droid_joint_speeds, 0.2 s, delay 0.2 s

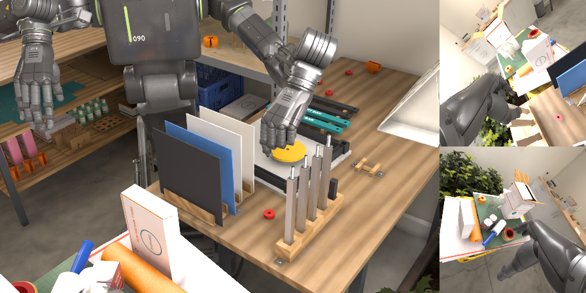R joints 96 42 -72 99 66 -90 53, 540 -183 1161, 0 0 -100, 100 0 0, 96, tips 15 -12 123, 21 106 124, 4 106 125, -13 107 122, -28 104 102. L joints 66 27 -17 63 58 -96 -36, 612 287 1067, -1 -1 -100, -69 72 0, 19, tips 15 -23 124, 15 -70 125, 6 -43 74, -10 -40 66, -21 -39 60. Torso joints 335. Base. Camera 1428 137 1629, -83 3 -56, 7 100 -5

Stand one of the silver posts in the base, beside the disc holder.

[0.00, 0.00, 0.00, 0.00, 0.00, 0.00, 0.00, 0.00, 0.000, 0.000, 0.000, 0.000, 0.000, 0.000, 0.000, 0.000, 0.000, 0.000, 0.000, 0.000, 0.000, 0.000, 0.000, 0.43, -0.16, -0.08, -0.98, -0.09, 0.29, -0.47, 0.81, 0.000, 0.000, 0.000, 0.000, 0.000, 0.000, 0.000, 0.000, 0.000, 0.000, 0.000, 0.000, 0.000, 0.000, 0.000, 0.000, 0.000, 0.000, 0.00]
